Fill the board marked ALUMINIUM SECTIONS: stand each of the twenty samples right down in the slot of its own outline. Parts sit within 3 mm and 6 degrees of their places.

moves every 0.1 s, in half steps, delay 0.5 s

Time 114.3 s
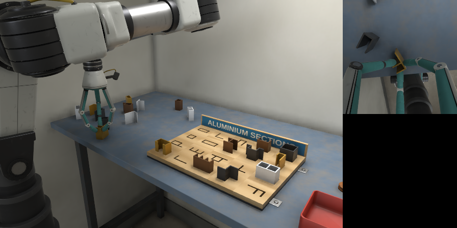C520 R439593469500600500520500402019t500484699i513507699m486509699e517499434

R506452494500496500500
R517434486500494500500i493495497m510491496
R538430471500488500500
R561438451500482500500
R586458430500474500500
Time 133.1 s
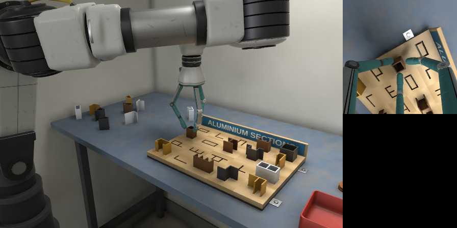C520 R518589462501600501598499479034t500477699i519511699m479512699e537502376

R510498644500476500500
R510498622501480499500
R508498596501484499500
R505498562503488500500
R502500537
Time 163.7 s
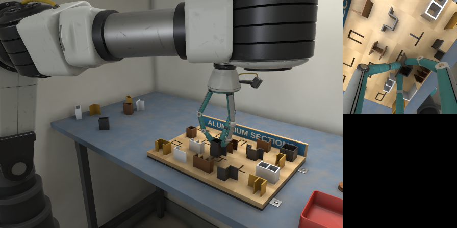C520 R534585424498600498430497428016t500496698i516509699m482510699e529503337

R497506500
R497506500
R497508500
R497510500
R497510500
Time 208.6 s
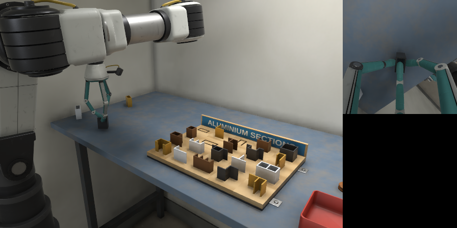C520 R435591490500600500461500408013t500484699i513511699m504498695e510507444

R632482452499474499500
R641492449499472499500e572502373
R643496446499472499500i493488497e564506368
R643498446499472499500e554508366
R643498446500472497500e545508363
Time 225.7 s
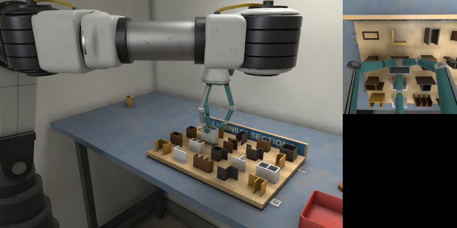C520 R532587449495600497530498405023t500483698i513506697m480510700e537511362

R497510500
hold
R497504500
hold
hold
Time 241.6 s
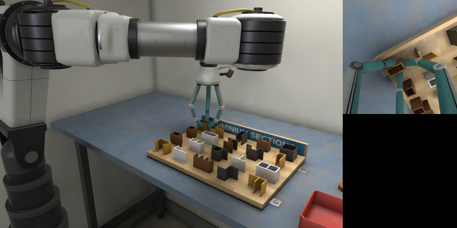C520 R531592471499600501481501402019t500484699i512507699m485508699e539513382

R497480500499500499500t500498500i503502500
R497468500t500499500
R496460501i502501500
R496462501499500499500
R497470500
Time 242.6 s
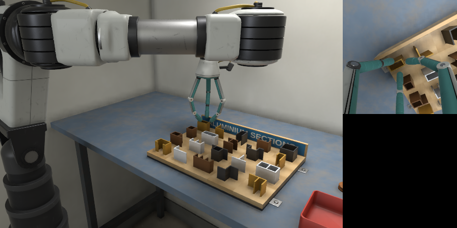C520 R531586471500600500481500402030t500479699i518511699m481511700e539511383

R503484492t500488500i510506500m490506500
R510470482t500484500i514508500m487508500
R514458472t500484500i515508500m486508500
R522448462t500484500i515508500m485508500
R527444454t500484500i515509500m485509500
R532444447t500484500i515509500m485509500
R533444445t500484500i515509500m485509500
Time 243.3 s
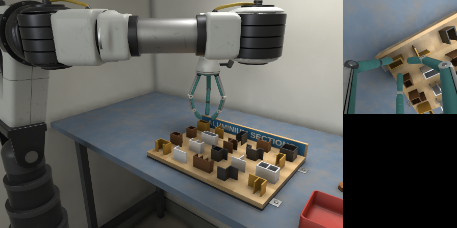C520 R531583471500600500481500402042t500472699i523514699m476514700e539510382

R533444445t500484500i514508500m485508500
R533444445t500483500i514508500m485508500e489482452
R533444445t500486500i512507500m488507500e488482450
R533444445
R533442445m497502499
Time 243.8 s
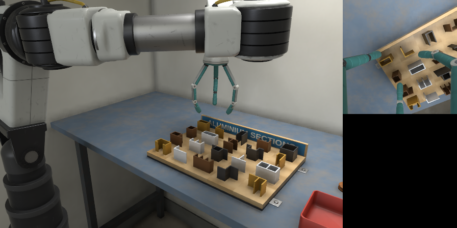C520 R536574463500600500481500402098t500444700i548528699m452528700e538507374

R533444445
R533442445
R530444448
R526444452
R522448462
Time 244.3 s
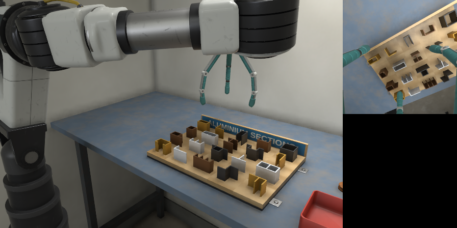C520 R544562450500600500481500402147t500420700i569540700m431540700e535503363

R516458473
R509470483
R503484492
hold
hold
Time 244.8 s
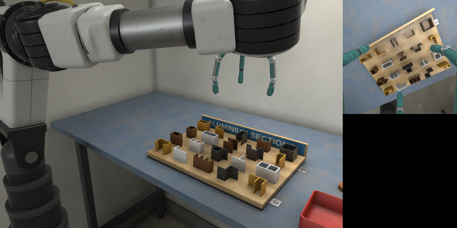C520 R552550439499600500481500402148t500420700i569540700m430540699e532501355

hold
hold
hold
hold
hold
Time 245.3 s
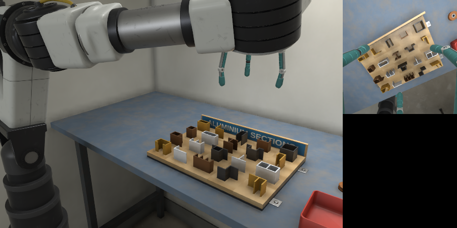C520 R554544435500600500481500402148t500420700i569540700m430540699e532500353

hold
hold
hold
hold
hold
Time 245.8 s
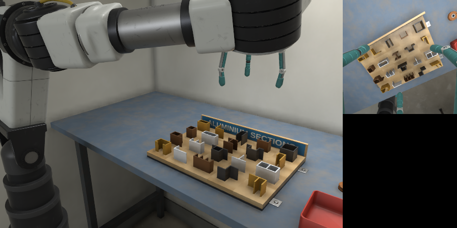C520 R554544435500600500481500402148t500420700i569540700m430540699e532500354

hold
hold
hold
hold
hold
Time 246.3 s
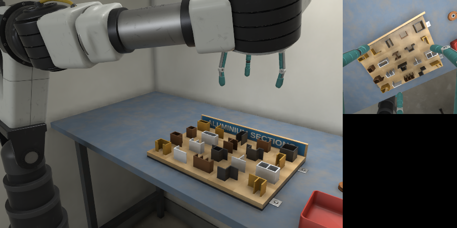C520 R554544435500600500481500402148t500420700i569540700m430540699e532500354

done
